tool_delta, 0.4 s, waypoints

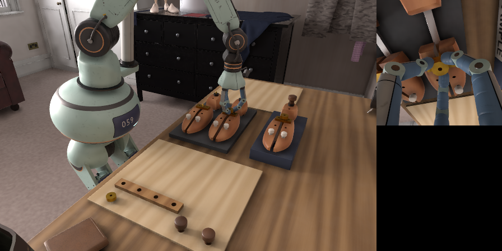R 152 449 915, 0 100 0, 27 0 -96, 21, tips 0 -18 145, 20 0 145, -10 15 145. Base. Camera 538, 0 49 87, 100 0 0

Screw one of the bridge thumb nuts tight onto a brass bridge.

R499500499500500501522t500488501i509513500m486501501 B500500500
